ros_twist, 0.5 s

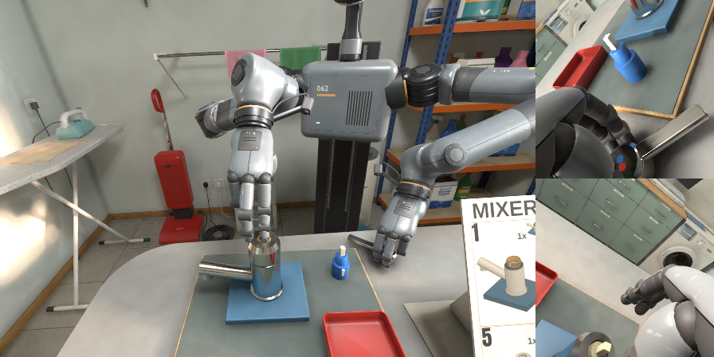R 664 -71 209, 2 0 -100, 97 22 2, 94, tips 17 -8 123, 29 102 125, 6 102 125, -13 40 67. L 483 153 20, 2 0 -100, -96 30 -2, 37, tips 17 -17 124, 26 -71 125, 6 -71 125, -14 -43 56. Base. Camera 985 70 453, -82 -33 -46, -35 94 -4

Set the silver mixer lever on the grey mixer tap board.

right_twist: {linear: {x: 0.004, y: 0.005, z: -0.128}, angular: {x: 0.00, y: 0.00, z: 0.00}}
right_gripper: {position: 0.053}
right_thumb: {thumb_x: 0.000, thumb_y: 0.044, thumb_z: 0.001}
right_index: {index_x: -0.003, index_y: -0.038, index_z: 0.000}
right_middle: {middle_x: 0.000, middle_y: -0.040, middle_z: 0.000}
right_ring: {ring_x: 0.000, ring_y: 0.000, ring_z: 0.000}
left_twist: {linear: {x: 0.001, y: 0.000, z: 0.002}, angular: {x: 0.00, y: 0.00, z: 0.01}}
left_gripper: {position: 0.043}
left_thumb: {thumb_x: -0.003, thumb_y: 0.040, thumb_z: 0.005}
left_index: {index_x: 0.001, index_y: -0.022, index_z: 0.003}
left_middle: {middle_x: 0.000, middle_y: -0.025, middle_z: 0.005}
left_ring: {ring_x: 0.000, ring_y: 0.000, ring_z: 0.000}
cmd_vel: {linear: {x: 0.000, y: 0.000}, angular: {z: 0.000}}
